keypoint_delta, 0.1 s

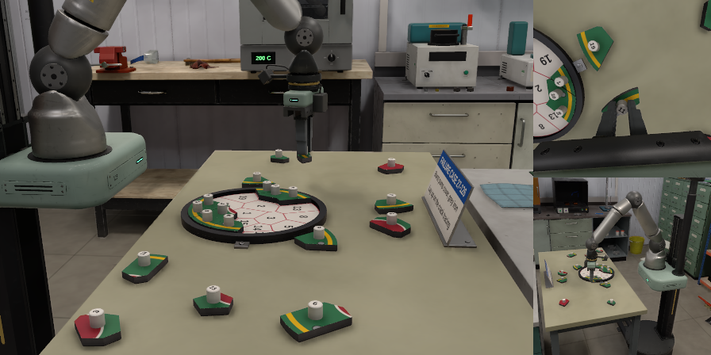R 73 272 1150, 0 100 0, 40 0 91, 16. Base. Camera 354, -1 28 96, 100 2 0

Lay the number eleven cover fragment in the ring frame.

R490500468510500513490500487 B500500500
